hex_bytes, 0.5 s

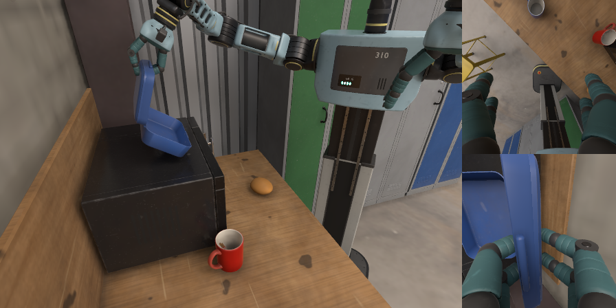R -246 156 727, -55 82 -17, -78 -58 -25, 0, tips 19 -10 128, 19 6 127, -19 7 127, -19 -9 128. L 329 153 421, 0 100 0, -88 0 47, 112, tips 19 66 131, 19 -66 131, -19 -66 131, -19 66 131. Camera 675, -1 49 87, 100 3 0

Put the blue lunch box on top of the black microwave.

7F37F9A6E800800800FFF800800800800800800800800800800800800800800800800800800000800800800800800800800800800800800800
